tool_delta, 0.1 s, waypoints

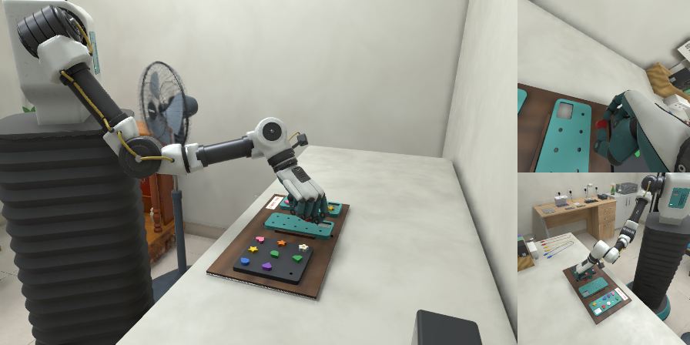R 114 399 779, 0 100 1, 72 1 -69, 7, tips 18 31 106, 19 62 108, 6 45 63, -10 42 56, -22 41 51. Base. Camera 452, 0 33 94, 100 0 0

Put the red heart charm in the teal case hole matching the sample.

R542478506499500528493t500503499i500495498m500500500r500500500l500500500 B500500500
